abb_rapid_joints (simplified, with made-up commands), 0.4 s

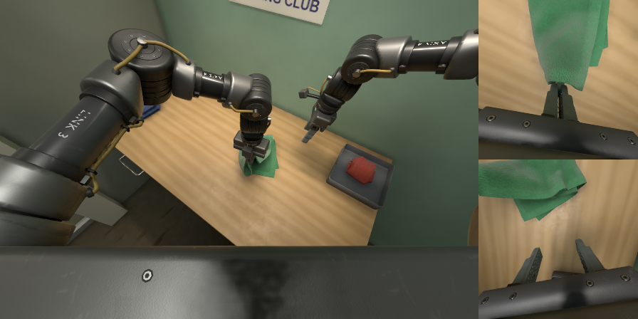R joints 105 34 -122 94 -57 15 -99, 560 -257 1032, 0 17 -99, 94 -34 -6, 60. L joints 94 -8 -112 85 -68 6 -21, 474 -41 979, 0 0 -100, -41 -91 0, 4. Torso joints 850. Base. Head 0 57. Camera 120 0 1533, 54 0 -84, 0 -100 0
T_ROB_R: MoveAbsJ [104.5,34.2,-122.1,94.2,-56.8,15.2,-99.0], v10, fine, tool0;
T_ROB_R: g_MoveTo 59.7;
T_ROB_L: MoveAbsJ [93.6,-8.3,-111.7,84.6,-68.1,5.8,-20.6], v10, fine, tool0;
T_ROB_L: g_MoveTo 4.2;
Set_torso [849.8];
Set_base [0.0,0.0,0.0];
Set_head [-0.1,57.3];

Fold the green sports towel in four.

T_ROB_R: MoveAbsJ [104.5,34.1,-122.1,94.2,-56.8,15.2,-99.0], v10, fine, tool0;
T_ROB_L: MoveAbsJ [97.0,-3.4,-110.9,87.4,-66.7,7.8,-29.2], v100, fine, tool0;
T_ROB_L: g_MoveTo 1.6;
